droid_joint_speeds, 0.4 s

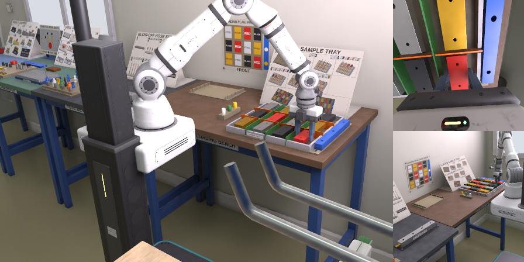R joints 51 45 101 0 34 -49, 403 -430 34, 0 0 -100, -4 -100 0, 42. Torso joints 555. Base. Camera -914 -978 673, 71 58 -40, 61 -79 -6

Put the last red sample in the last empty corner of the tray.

[0.00, 0.00, 0.00, 0.00, 0.00, 0.00, 0.51, 0.000, 0.000, 0.000, 0.000]
